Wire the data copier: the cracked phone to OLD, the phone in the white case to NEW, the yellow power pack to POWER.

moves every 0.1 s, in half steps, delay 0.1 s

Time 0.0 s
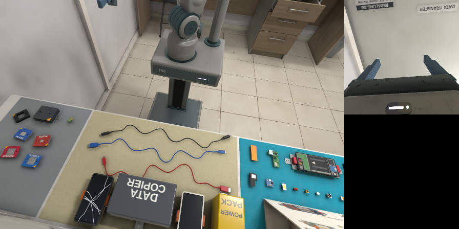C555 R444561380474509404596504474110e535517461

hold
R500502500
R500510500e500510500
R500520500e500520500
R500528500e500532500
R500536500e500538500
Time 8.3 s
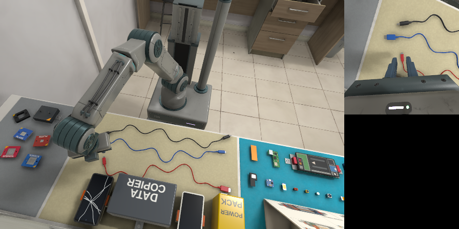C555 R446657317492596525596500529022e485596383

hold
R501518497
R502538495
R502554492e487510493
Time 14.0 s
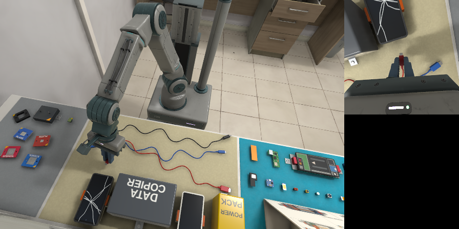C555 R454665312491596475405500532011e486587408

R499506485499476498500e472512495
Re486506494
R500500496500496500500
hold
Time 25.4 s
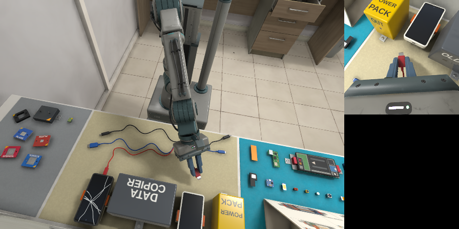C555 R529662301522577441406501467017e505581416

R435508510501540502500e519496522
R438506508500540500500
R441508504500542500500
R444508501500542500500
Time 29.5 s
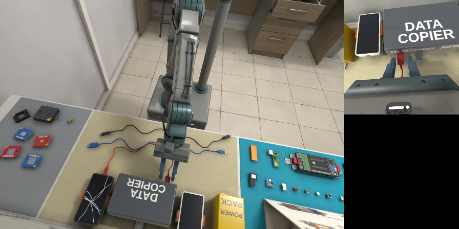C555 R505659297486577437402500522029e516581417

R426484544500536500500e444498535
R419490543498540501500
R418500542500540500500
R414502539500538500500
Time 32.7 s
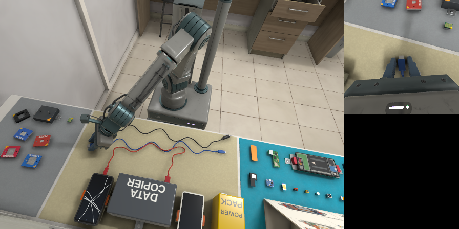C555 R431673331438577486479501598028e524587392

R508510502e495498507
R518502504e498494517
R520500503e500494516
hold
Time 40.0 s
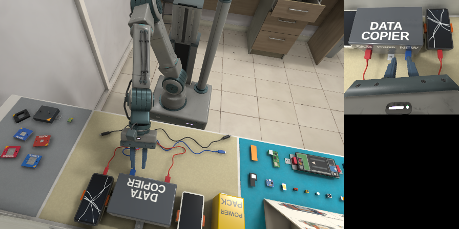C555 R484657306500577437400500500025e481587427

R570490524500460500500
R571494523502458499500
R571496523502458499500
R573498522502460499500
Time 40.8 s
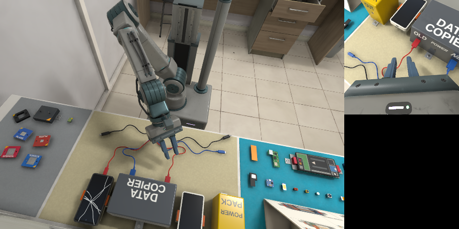C555 R514655315534578447416500446025e460599426

R575502521502460499500
R575502521502460499500
R575502521500460500500
R575502521501460502500
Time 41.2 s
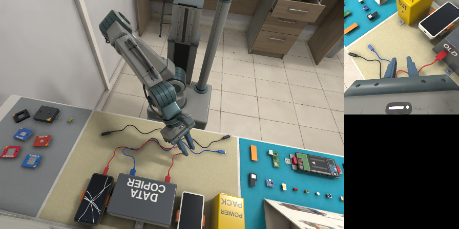C555 R529656319547578459434500425025e454604416

R573502522500460500500
R573502522500460500500
R571502523500460500500
R570502521500460500500
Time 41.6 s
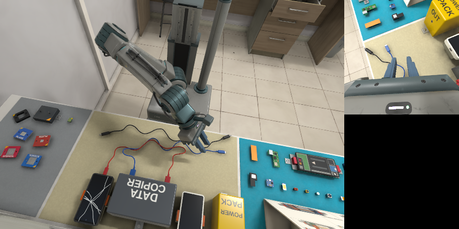C555 R544656323556579474458499409025e452608403

R568506520502460499500
R563508521500460500500
R552510517500464500500
R534510513500472500500
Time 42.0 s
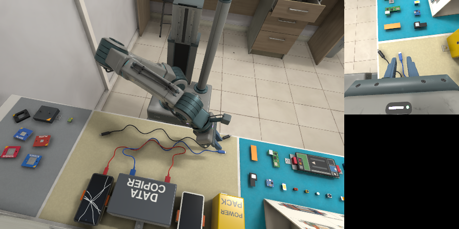C555 R557658327561579490484500401025e454613389

R516508505500484500500
hold
hold
R500502500
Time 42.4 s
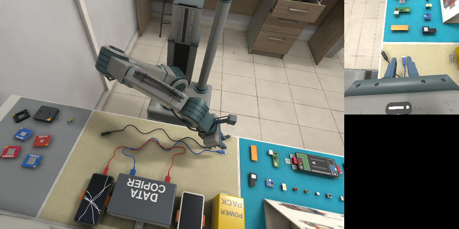C555 R559659328561579495492500400025e455615385

R501520497
R500540496
R499558494500502500500
R499560494
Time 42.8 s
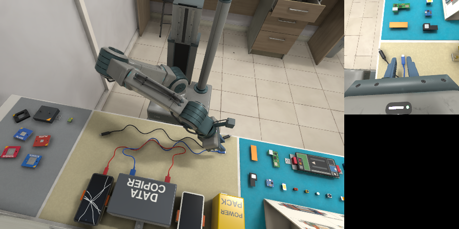C555 R559666327561579494491500400025e454616384

R498548496
R499528498
R498512501
hold
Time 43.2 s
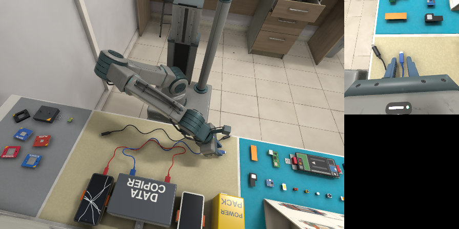C555 R559673326561579494491500400025e454618382

R500500500
hold
hold
R509502500e502504492
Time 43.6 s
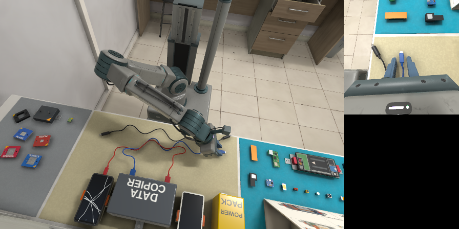C555 R559673326561579494491500400025e454618382

R515504499
R513504500
R504502500
hold
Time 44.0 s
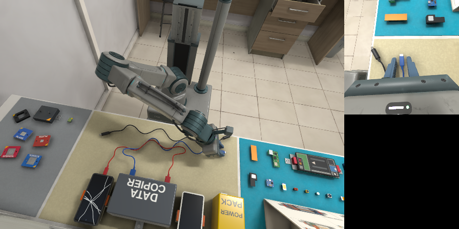C555 R562674326561579494491500400025e455618381

hold
R500500500500500500475
hold
hold
hold
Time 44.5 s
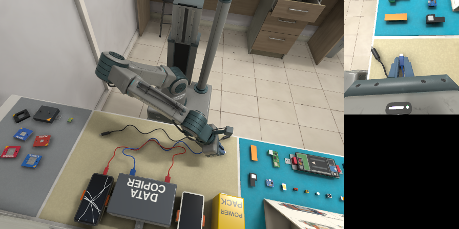C555 R562674326561579494491500400010e455618381

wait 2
R499484498500508500500
R498470496500518500500
R494460492500528500500
R489462488500536500500
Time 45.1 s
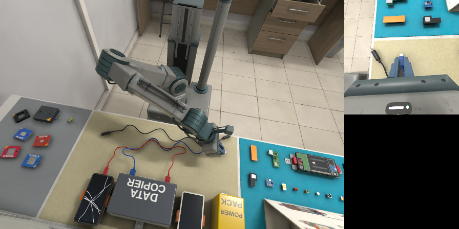C555 R561670326560579489483500402010e457612386

R483468484500538500500
R482474483500538500500
R479482477500538500500
R475486475500540500500
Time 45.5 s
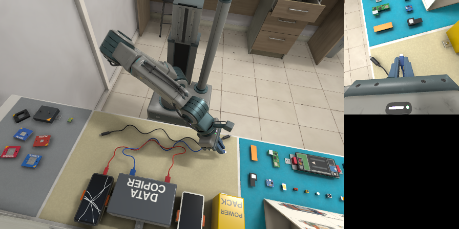C555 R558664322555579474457500410010e462602398

R474490473499540498500
R472492474499540498500
R471494472500538500500
R471496472500538500500
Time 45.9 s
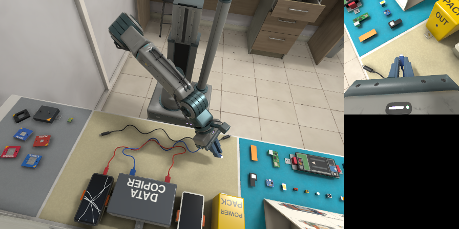C555 R552661317547578459434500425010e471593407

R470498469500538500500
R469498471500540500500
R468500470498540501500
R470500469498540501500
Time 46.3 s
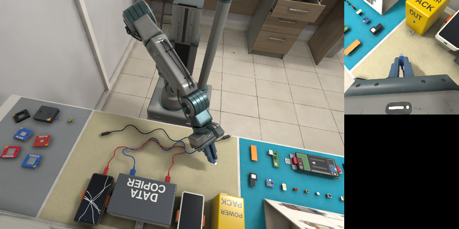C555 R546661311534578448416501446010e485586414

R470502469500538500500
R470502469500538500500
R468506470500540500500
R471506470499540503500
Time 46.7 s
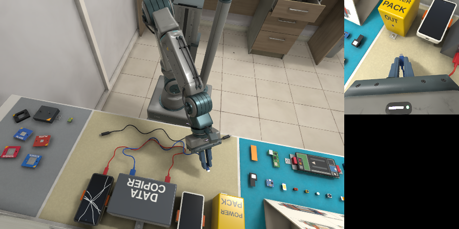C555 R540661305519578441404500470010e502582416

R477506474498532501500e578492497
R480502479498526501500e546498493
R481498481499524498500e518500486
R481500478500526500500e497502477
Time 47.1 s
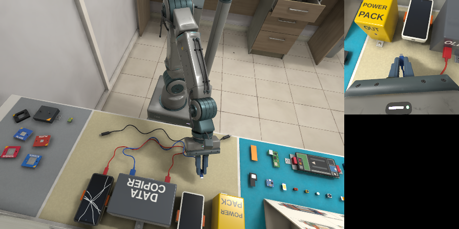C555 R535662300505578438400500492010e513581414

R479506473500532500500
R477510469498532501500
R483510468498528501500
R490508478500518500500
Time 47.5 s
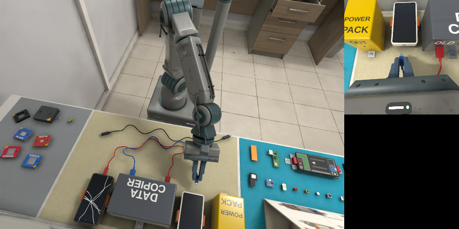C555 R531664294492578438401500513010e508583406

hold
hold
hold
hold
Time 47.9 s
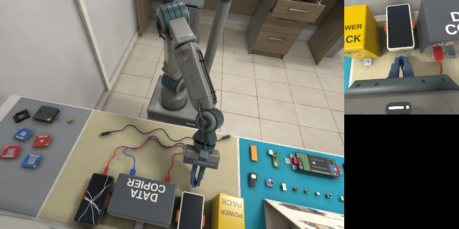C555 R530665292488578439402500519010e507583404

R498500496498500501500
R497500490
R496502488
R498500488
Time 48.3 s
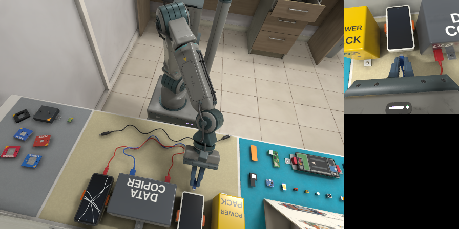C555 R529665291488578438402500519010e507584402

R498500488
R498500488
R496500488
R496500488497500499500
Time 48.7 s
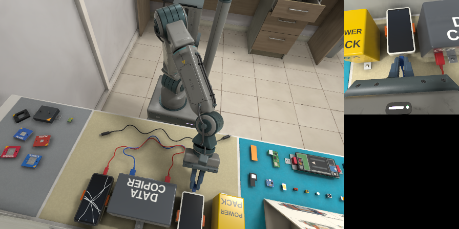C555 R529665289488578438402499519010e506584400

R496500480496500500500
R496498475494500501500
R496498471491500500500
R495498464488500499500
